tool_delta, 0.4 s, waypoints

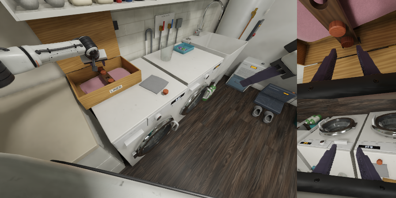R 371 220 284, 9 86 50, -89 29 -34, 52. L -345 369 632, -29 72 63, -91 0 -42, 52. Base. Camera 480, 0 76 65, 100 0 0

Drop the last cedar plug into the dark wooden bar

L558398412502507503500
